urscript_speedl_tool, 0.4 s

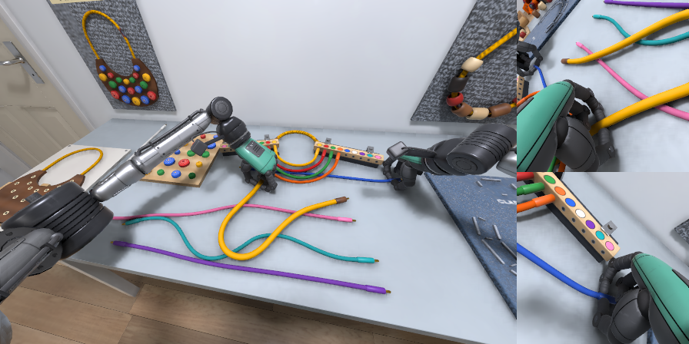R 339 385 339, 0 100 1, 18 -1 98, 0, tips 17 38 105, 23 56 106, 7 45 63, -10 42 56, -22 42 51. L -13 381 336, 1 100 0, -89 0 46, 1, tips 18 -34 105, 20 -56 108, 7 -44 63, -10 -41 57, -22 -41 51. Base. Head 10 27. Camera 379, -4 69 72, 100 5 0

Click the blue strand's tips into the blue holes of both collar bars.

speedl(in_tool([0.000, 0.000, 0.000, 0.00, 0.00, 0.00]), a=5) # right
rq_move(255) # right
set_thumb([0.000, 0.000, 0.000]) # right
set_index([0.000, 0.000, 0.000]) # right
set_middle([0.000, 0.000, 0.000]) # right
set_ring([0.000, 0.000, 0.000]) # right
set_little([0.000, 0.000, 0.000]) # right
speedl(in_tool([0.000, 0.000, 0.000, 0.00, 0.00, 0.00]), a=5) # left
rq_move(255) # left
set_thumb([0.000, 0.000, 0.000]) # left
set_index([0.000, 0.000, 0.000]) # left
set_middle([0.000, 0.000, 0.000]) # left
set_ring([0.000, -0.003, -0.001]) # left
set_little([0.000, 0.000, 0.000]) # left
set_base([0.000, 0.000, 0.000])
set_head([0.00, 0.00])
